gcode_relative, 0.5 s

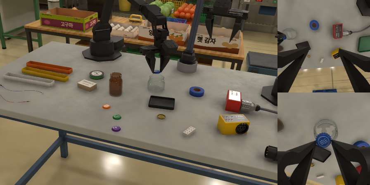R 304 -42 98, 6 8 -100, -79 62 0, 34. L 288 183 274, 3 0 -100, 2 100 0, 66. Camera 1320 342 565, -80 -37 -47, -44 90 5

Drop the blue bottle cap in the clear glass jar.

T1 G91 G1 X-5.8 Y2.0 Z-5.1 A0.1 B-0.5 C-0.3 S32.8
